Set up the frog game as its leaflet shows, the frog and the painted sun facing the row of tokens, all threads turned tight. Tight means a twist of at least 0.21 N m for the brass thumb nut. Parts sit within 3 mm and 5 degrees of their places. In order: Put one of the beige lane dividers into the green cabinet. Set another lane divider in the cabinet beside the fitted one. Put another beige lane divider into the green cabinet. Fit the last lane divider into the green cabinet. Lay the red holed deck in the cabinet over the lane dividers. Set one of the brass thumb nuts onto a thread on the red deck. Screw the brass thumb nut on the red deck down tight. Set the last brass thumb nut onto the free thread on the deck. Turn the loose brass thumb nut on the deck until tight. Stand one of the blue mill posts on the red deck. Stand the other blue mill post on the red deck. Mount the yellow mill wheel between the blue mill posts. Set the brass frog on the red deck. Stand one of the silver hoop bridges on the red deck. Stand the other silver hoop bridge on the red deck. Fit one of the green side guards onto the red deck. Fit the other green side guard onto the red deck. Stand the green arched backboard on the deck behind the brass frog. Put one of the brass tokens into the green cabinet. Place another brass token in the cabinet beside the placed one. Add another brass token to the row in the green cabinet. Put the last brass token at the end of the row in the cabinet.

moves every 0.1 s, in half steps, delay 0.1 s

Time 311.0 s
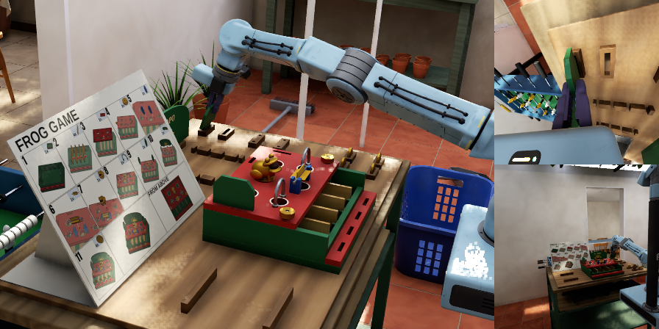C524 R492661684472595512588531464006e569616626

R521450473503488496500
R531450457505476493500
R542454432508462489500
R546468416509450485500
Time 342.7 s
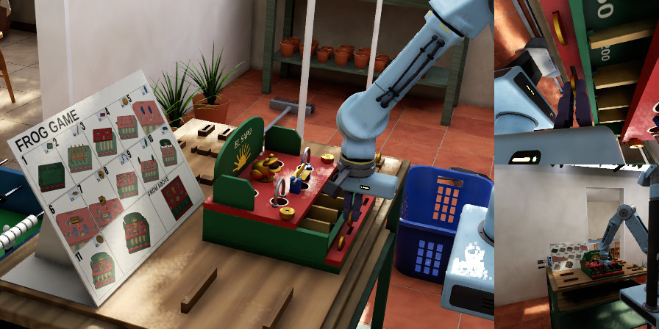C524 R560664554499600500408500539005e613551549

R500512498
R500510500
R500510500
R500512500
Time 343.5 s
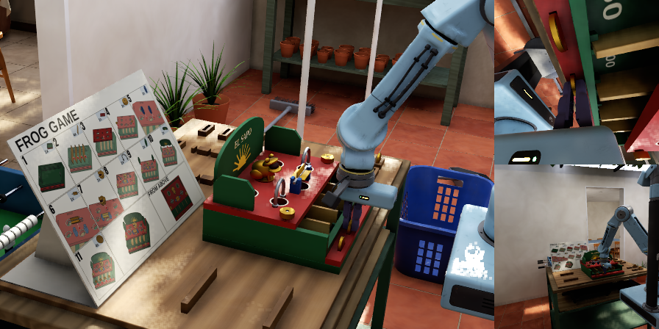C524 R561669553499600500408500539005e609553548

hold
hold
hold
R500502500500500500510
R500502500500500500508
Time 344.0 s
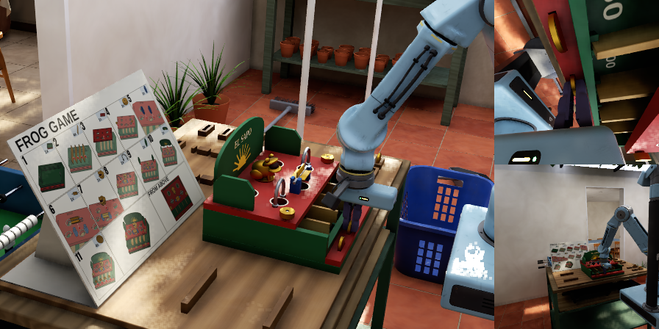C524 R560670553499600500408499538005e609553547

hold
hold
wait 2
R498482500
R498462502
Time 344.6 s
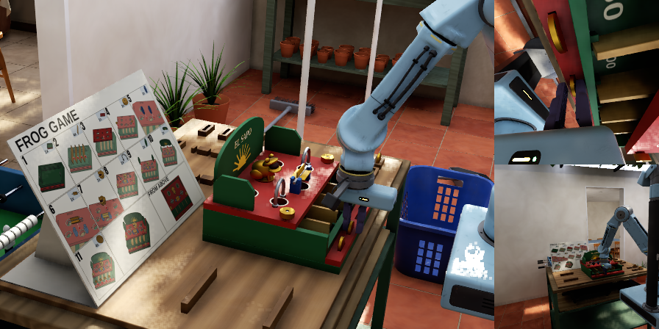C524 R560670553499600500408500538014e609553547

R501444506
R503438521500500500504
R509446554
R514464587
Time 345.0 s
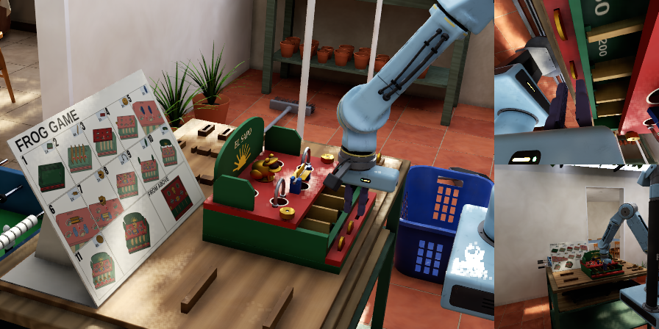C524 R561659555499600500408499538015e616549551

R515486606
R517502608
R516508610
R516510610
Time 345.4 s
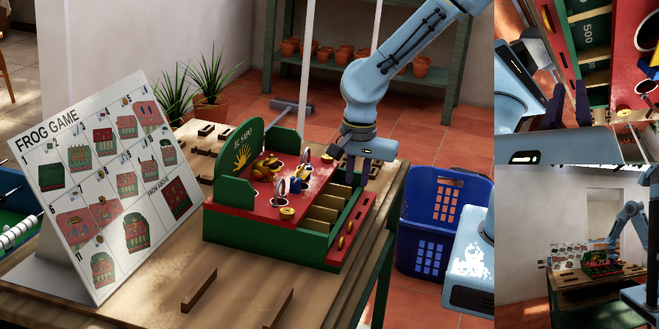C524 R564655577499600500408499538018e619546561

R516510610
R516510612
R516508610
R516510610
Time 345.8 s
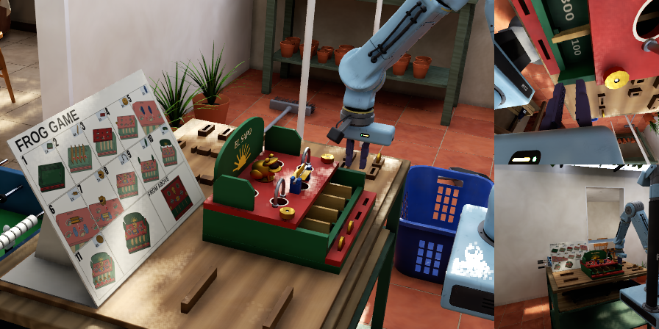C524 R567657601499600500408499538018e614546571

R516510612
R516508610
R516508612
R516510612
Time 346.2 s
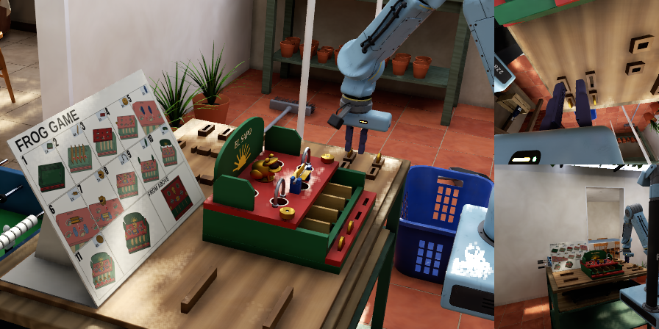C524 R570659625499600500408499538018e608550583

R515516604
R513522593
R508528562e471528542
R505528533
